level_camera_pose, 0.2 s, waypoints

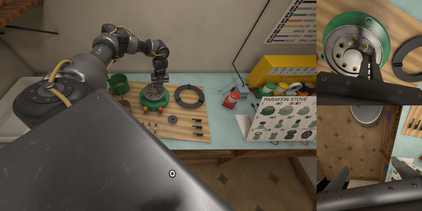R 423 335 -25, 0 100 0, -31 0 95, 110. L 11 653 593, 0 100 0, 99 0 12, 6. Base. Head 43 56. Camera 779, 0 83 56, 100 0 0
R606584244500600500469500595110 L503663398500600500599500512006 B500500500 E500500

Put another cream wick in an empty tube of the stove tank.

R606584244500600500468499595110 L503663398501600500599500512022 B501500500 E499500
